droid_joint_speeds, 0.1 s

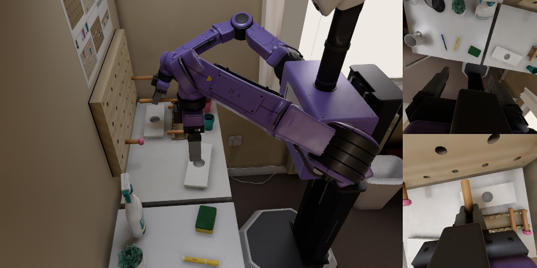R joints 123 59 44 92 -71 -59 47, 616 -374 935, 42 0 -91, 0 -100 0, 18. L joints 151 37 54 94 -6 -116 83, 458 185 1188, 0 0 -100, 0 -100 0, 94. Torso joints 725. Base. Camera 467 749 1723, -4 -74 -67, -100 7 -2

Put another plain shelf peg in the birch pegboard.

[-0.04, -0.23, 0.09, -0.24, 0.21, -0.09, -0.03, 1.00, 0.00, 0.00, 0.00, 0.00, 0.00, 0.00, 0.00, 0.00, 0.000, 0.000, 0.000, 0.00]
